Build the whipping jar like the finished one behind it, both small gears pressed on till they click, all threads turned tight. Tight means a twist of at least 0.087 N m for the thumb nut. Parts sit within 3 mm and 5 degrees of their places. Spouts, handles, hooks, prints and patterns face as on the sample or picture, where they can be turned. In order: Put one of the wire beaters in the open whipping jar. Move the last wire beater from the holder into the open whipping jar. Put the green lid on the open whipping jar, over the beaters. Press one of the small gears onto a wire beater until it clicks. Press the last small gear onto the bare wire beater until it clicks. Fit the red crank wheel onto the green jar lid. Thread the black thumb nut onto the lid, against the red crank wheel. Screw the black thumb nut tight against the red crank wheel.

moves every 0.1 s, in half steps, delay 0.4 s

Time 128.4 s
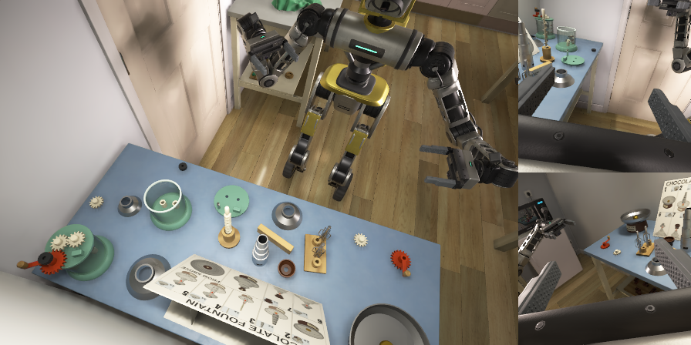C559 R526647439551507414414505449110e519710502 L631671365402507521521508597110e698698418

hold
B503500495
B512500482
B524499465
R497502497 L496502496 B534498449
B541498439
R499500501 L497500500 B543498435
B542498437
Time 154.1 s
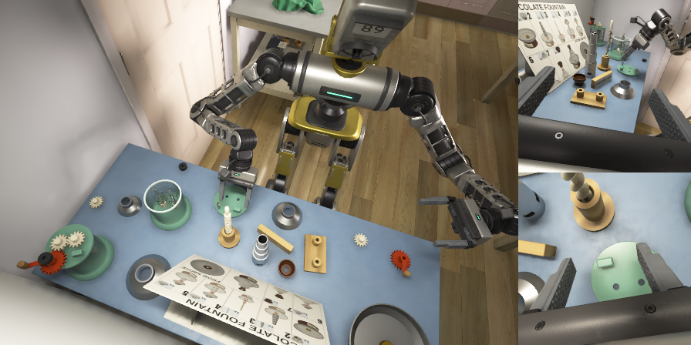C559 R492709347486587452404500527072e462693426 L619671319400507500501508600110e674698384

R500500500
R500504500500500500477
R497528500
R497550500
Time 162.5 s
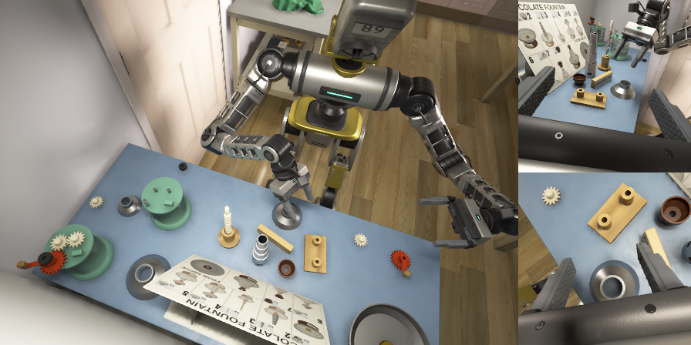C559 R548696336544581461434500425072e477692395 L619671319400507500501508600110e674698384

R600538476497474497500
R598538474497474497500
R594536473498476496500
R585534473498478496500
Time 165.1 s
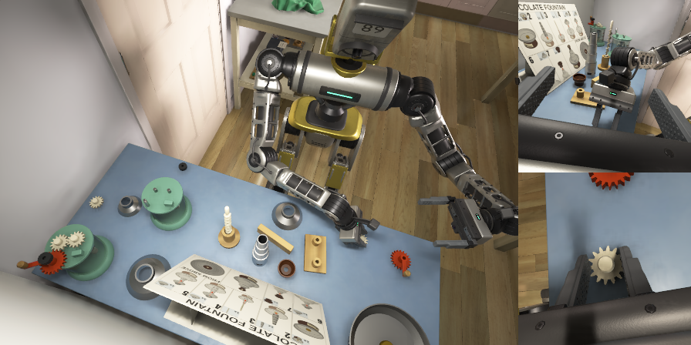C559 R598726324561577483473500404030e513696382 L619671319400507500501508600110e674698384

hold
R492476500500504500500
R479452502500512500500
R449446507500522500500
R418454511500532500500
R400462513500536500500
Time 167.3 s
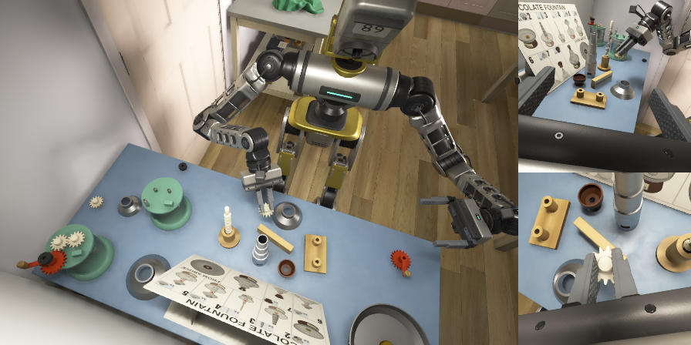C559 R510695337514577438403500478018e463691417 L619671319400507501501508600110e673698384

R392472522500538500500
R392474522501538501500
R392474522501536501500
R396474523500534500500
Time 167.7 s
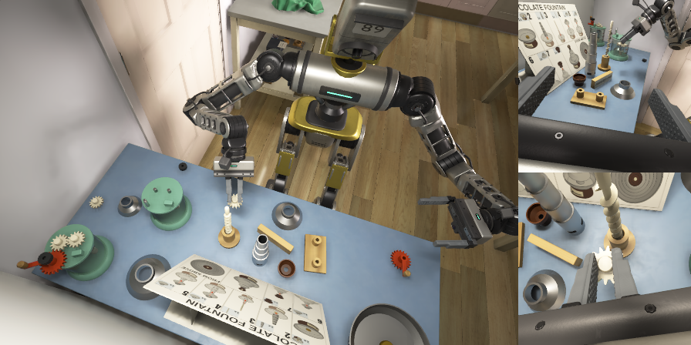C559 R486688341497577436400500505018e455685428 L619672319400507501501508600110e673698384

R405476523500532500500
R428482518500526503500
R454490511500518503500
R475494506e502500504
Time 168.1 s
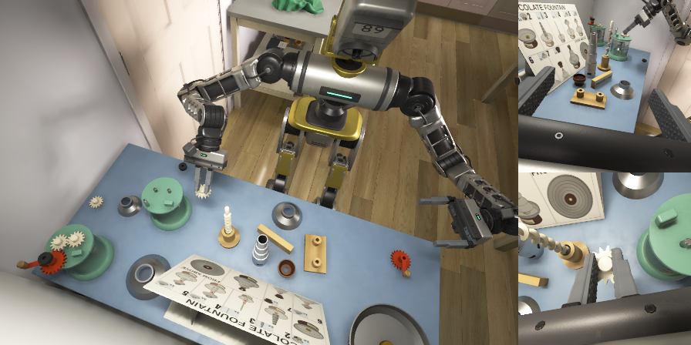C559 R462683346480577440405501532018e451678436 L619671319400507500501508600110e674698384

R489498503500504500500
hold
hold
hold
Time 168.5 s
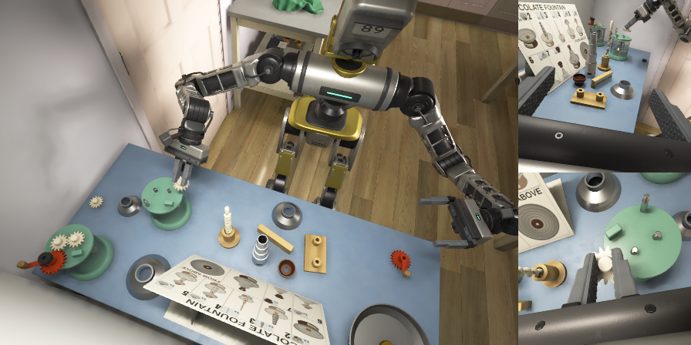C559 R451680349471577443411500545018e450675439 L619671319400507500501508600110e674698384

R479504499
R458510499
R453522497499502499500
R462530497
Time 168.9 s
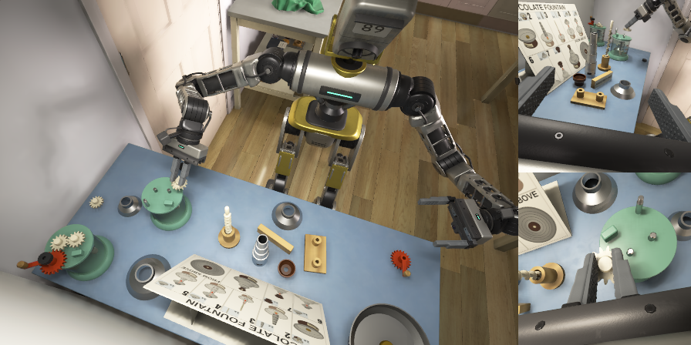C559 R450680349471577444411500546018e450676439 L619671319400507500501508600110e673698384

R479530499500502500500
R493528502
R499526501
R500522500
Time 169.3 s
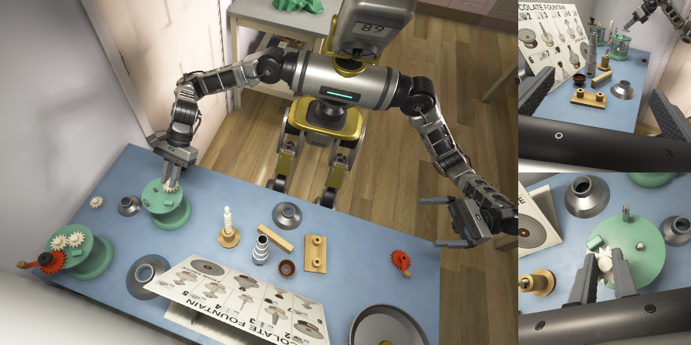C559 R442684349471577444411500546018e451676443 L619671319400507500501508600110e673698384

R501518499
R500518500503500500500
R501524501504500498500
R501530501504500496500
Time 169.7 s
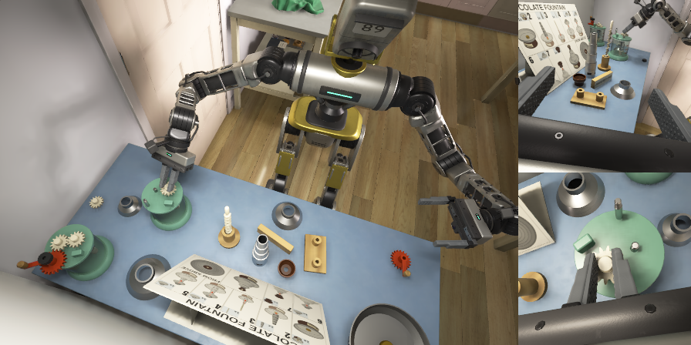C559 R441690349471577444412500547018e452679445 L619671319400507500501508600110e673698384

R502540504508500494500
R502554504510500493500
R502564504514500491500
R503574506515498490500
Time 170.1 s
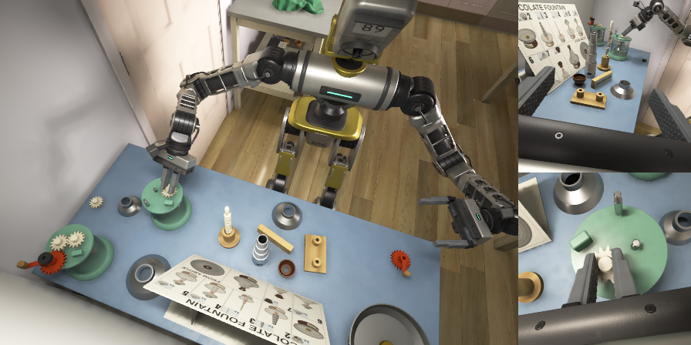C559 R441692349470577444412500547018e452679445 L619671319400507500501508600110e673698384

R504574504515498490500
hold
R504574504518500490500
R503574506
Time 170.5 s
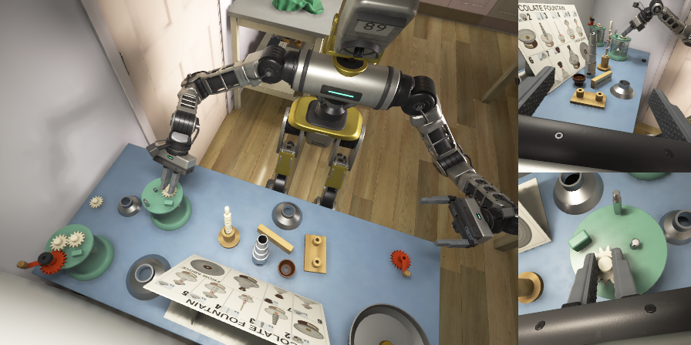C559 R440692349471577444412500547018e453680446 L620671319400507500501509600110e673698384

hold
R502568504515500490500
R501540501510500495500
R501510499503500500512
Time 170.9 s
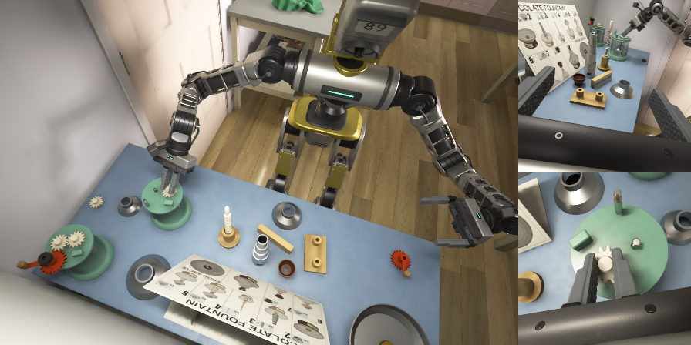C559 R441693349471577444412500547018e453680446 L620672319400507500501509600110e673698384

R501504499
R499500499501500499500
R500500500
hold
hold
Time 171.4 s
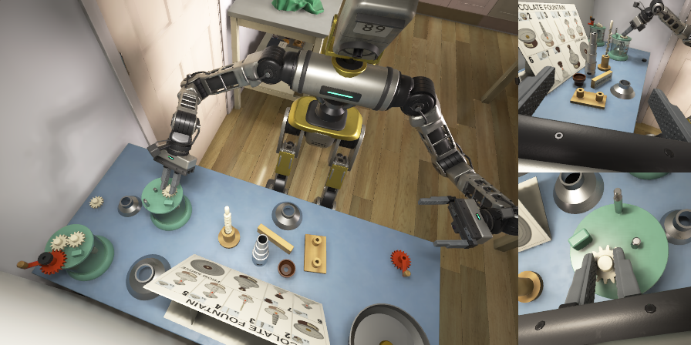C559 R441693349470577443412500547029e452680446 L619672319400507501501508600110e674698384

R500476500
R494454503500502500500
R466448512499510501500e490480493
R437456523500518500500e492482500
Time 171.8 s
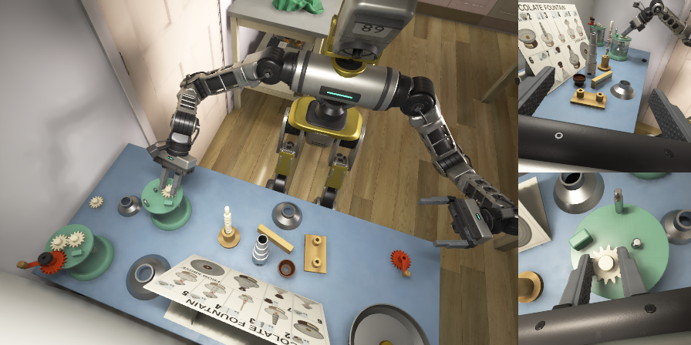C559 R441693349471577444412500547030e452679446 L619671319400507500501508600110e674698384

R413474528500522500500e495486509
R403496527499524501540
R402518523499524501540
R402532517499524501528
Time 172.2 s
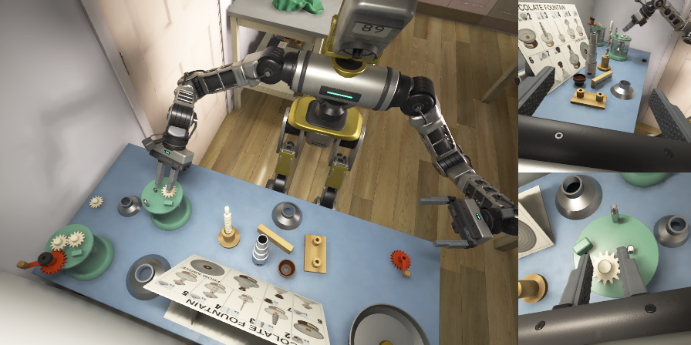C559 R436684351468577445414500551030e450675444 L619671319400507500501508600110e674698384

R406546510499524501500
R412558503500524503500
R418564497500524503500
R419566493499524501500
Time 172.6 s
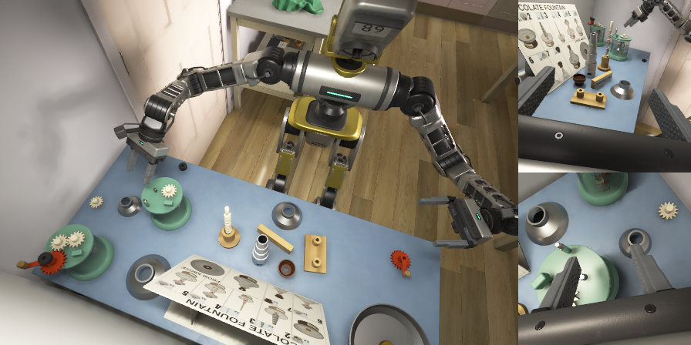C559 R415684356458577451424501565072e450675446 L619671319400507500501508600110e674698384

R419566490499524501500
R420564488499524501500
R422558490499524501500
R426552491500522503500e504496438
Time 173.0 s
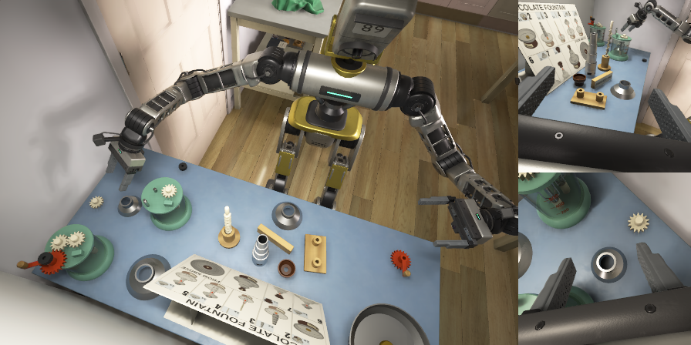C559 R396697357450576460438500578072e451677441 L619671319400507500501508600110e674698384

R439538495500516503500e498484449
R453522497499512501500e497480462
R476510497499506501500e499488477
R491504497e500496492
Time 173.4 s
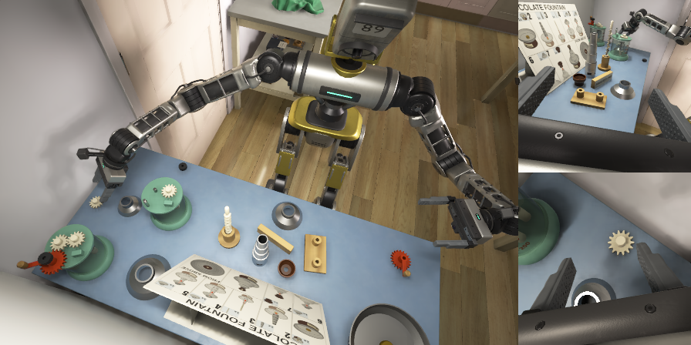C559 R378710355443576469453500588072e452679428 L619671319400507500501508600110e674698384

hold
hold
hold
R499520499500502500464
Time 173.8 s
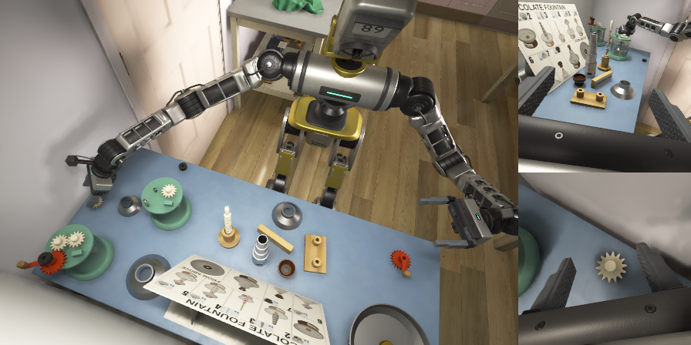C559 R370715355440576473459500591072e452676422 L619671319400507500501508600110e674698384

R497542500e503502494
R499546499e503502494
R499536501
R500528500
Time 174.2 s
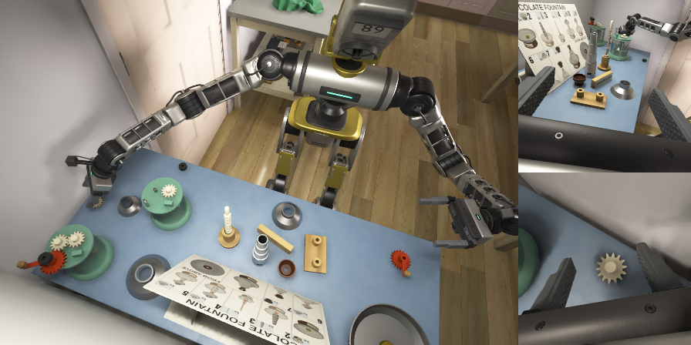C559 R369715355440575473459500591071e452676422 L619671319400507500501508600110e674698384

R500520500
hold
R501502501
hold
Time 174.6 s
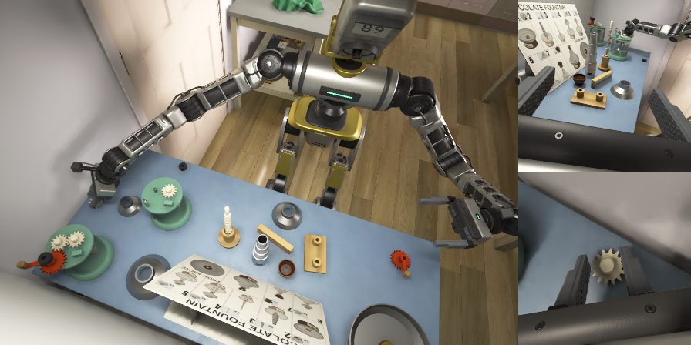C559 R369725355440576474460500592036e453677420 L619671319400507500501508600110e674698384

R500500500
R499500499500500500464
hold
hold
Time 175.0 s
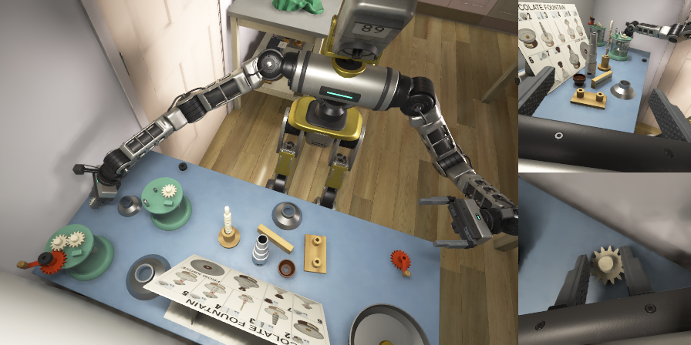C559 R369726355440576474460500592036e453677420 L619671319400507500501508600110e674698384

hold
hold
hold
R504474498500498500500
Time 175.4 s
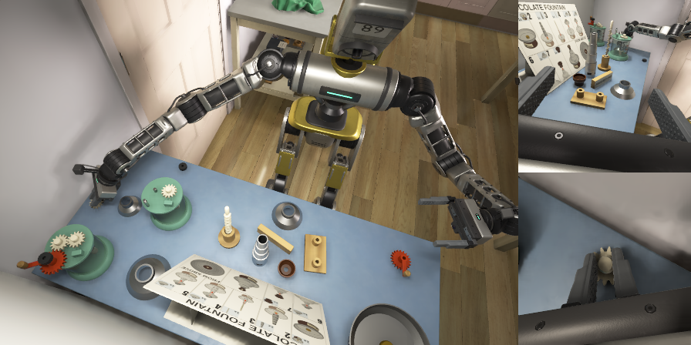C559 R369726355440575474460500592018e453677420 L619671319400507500501508600110e674698384

R511448497500494500500
R534430496500486500500
R558426491500478500500
R576426489500476500500
R586430490500476500500
R589432493501474499500
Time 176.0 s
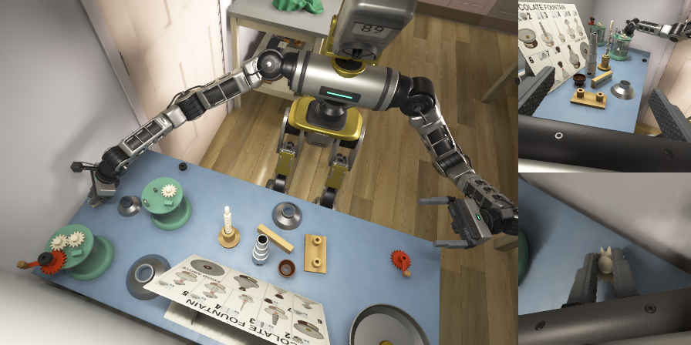C559 R370720355440575472458500591018e452676423 L619671319400507501501508600110e674698384

R589434493500474497500
R587432492499474499500
R589432490500476500500
R587436486501476499500
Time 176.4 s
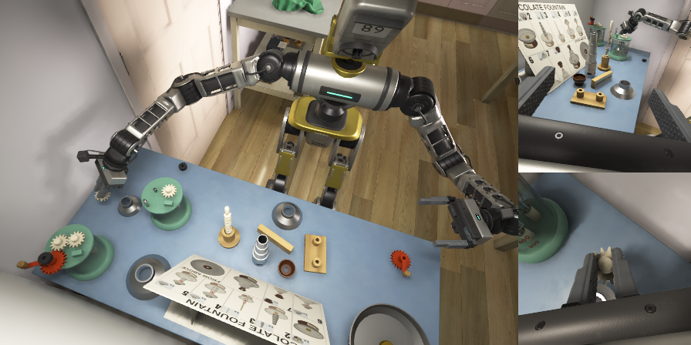C559 R388702352446575462442499581018e447669440 L619671319400507501501508600110e674698384

R582444483500476497500
R566458479499480499500
R549474477500486500500
R526490484
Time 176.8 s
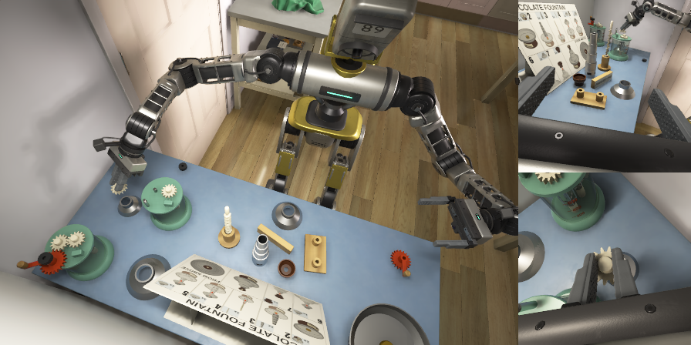C559 R407688351454575453428499569018e446660446 L619671319400507501501508600110e674698384

R510498493
hold
hold
hold
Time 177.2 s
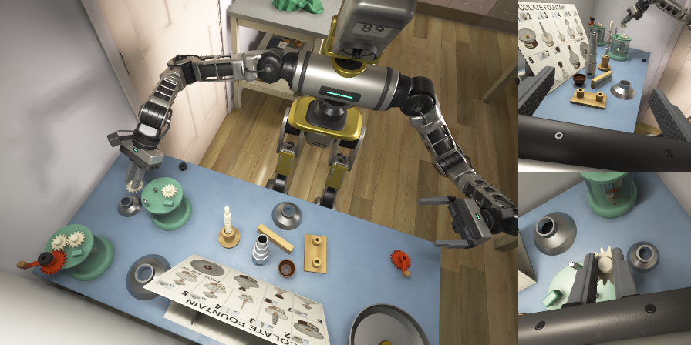C559 R420680346461575447419500559018e446661443 L619671319400507500501508600110e674698384

R519504509499500499500
R540510519
R543522518e500476530
R534530513e501484523
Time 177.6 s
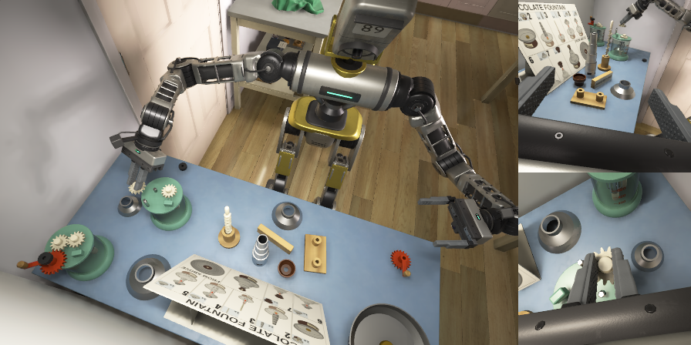C559 R421680346461575447419500559018e446662443 L619671319400507500501508600110e674698384

R519532506e501490517
R506528503e500496508
R500526500e502506504
R500522500
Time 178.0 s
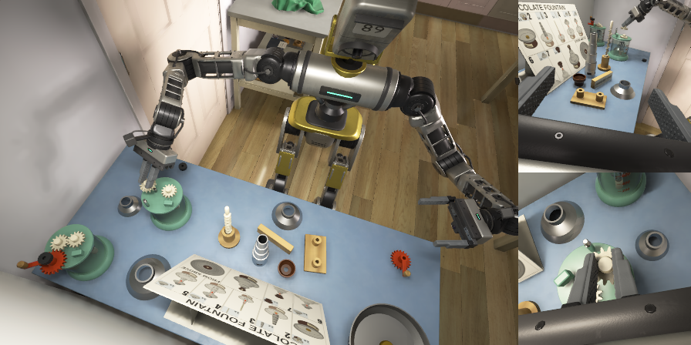C559 R429684349461575447419500559018e446657449 L619671319400507500501508600110e674698384

R500520500
R500520500501500499500
R499526501503500497500
R500530503504500496500
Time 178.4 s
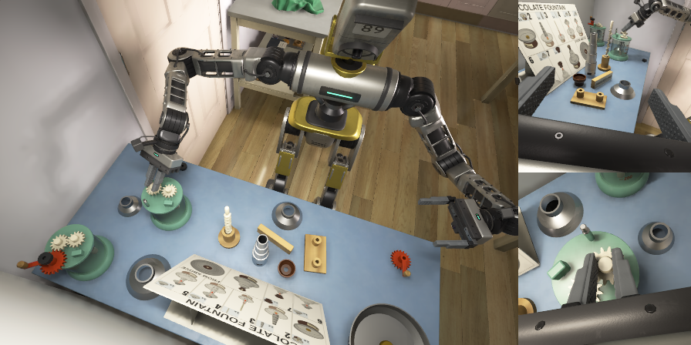C559 R430690350462575447419500559018e446657450 L619671319400507500501508600110e674698384

R500544506507500496500
R500556506510500493500
R500568508512500490500
R502576510515500490500
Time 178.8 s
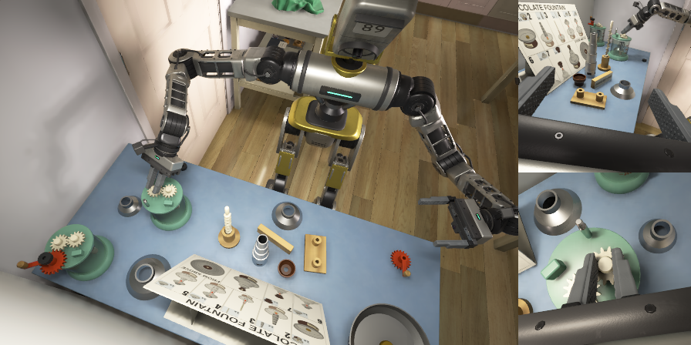C559 R430692349462575447419501559018e446658450 L619671319400507500501508600110e673698384

R502578510
hold
R502578510
hold
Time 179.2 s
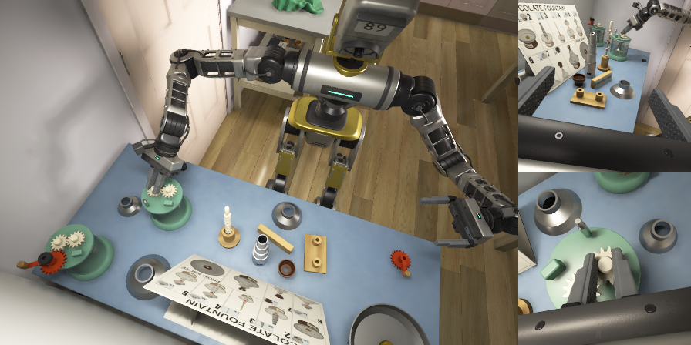C559 R429692349462575446419501559018e446659450 L620671319400507500501509600110e673698384

R502572510
R500540506508500494500
R500510503501500499512
R500502500501500499500
hold
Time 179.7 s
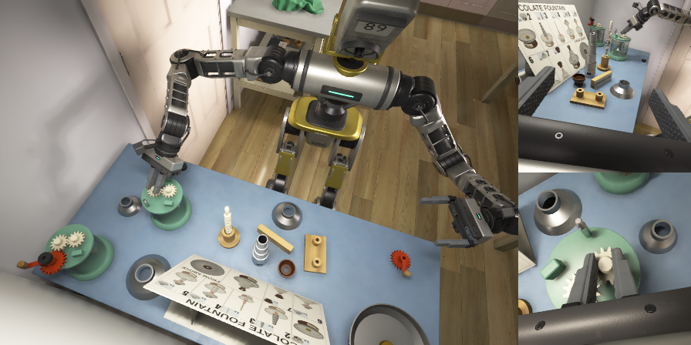C559 R429692349462575446419501559018e446659450 L620672319400507500501509600110e673698384

hold
hold
hold
hold
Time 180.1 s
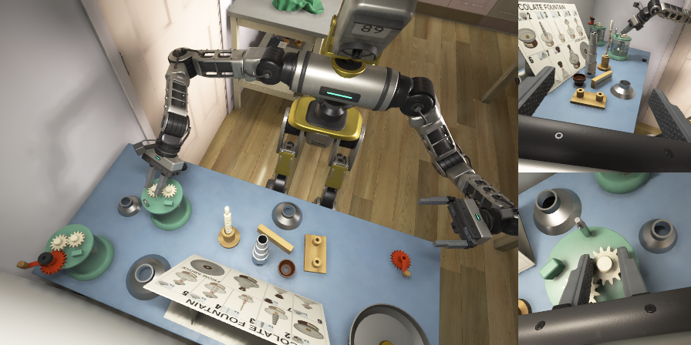C559 R430693349462575446419501559030e446658451 L619671319400507501501508600110e674698384

hold
R499476501499500501500
R500452497497500503500
R508438477488500510500
R513436457476498516540
R501430452471498519540
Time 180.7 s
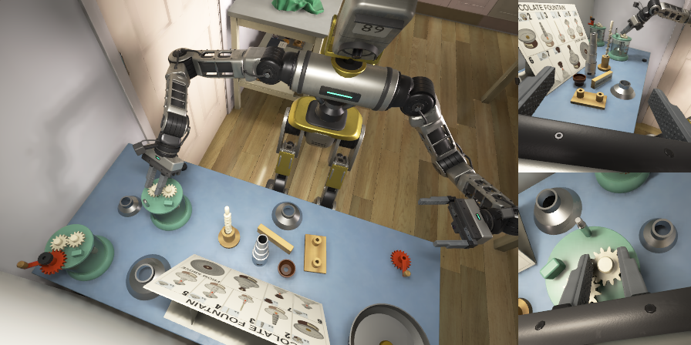C559 R430693349462576447419501559030e446658451 L619671319400507500501508600110e674698384

R485426458470498521540
R469426468470498524540
R460428476471500522540
R458438483475500518540
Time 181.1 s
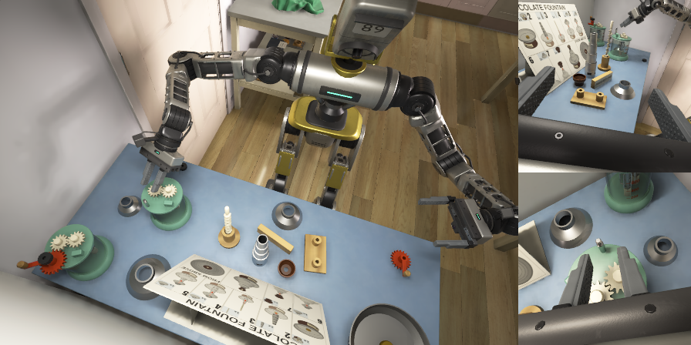C559 R431680345457567440419500558030e446660448 L619671319400507500501508600110e674698384

R464452488478498515519
R477472495486498509500
R491490497494500503500
hold
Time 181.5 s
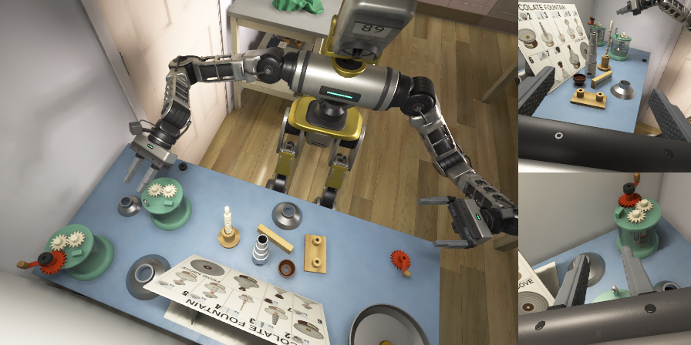C559 R424662337448542426418500557068e446662446 L619671319400507500501508600110e673698384

hold
hold
hold
hold
